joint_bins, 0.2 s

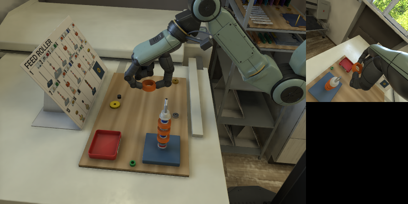R joints 9 16 118 9 -96 -8, 626 -31 250, 4 2 -100, 100 7 4, 19, tips 23 30 129, 23 82 131, 8 54 76, -13 52 68. Torso joints 830. Base. Camera 660 532 663, -7 -77 -64, -100 6 3

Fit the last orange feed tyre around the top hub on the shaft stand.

114 118 151 105 117 154 9 128 128 128 128 128 128 128 128 128 128 128 128 128 128 128 128
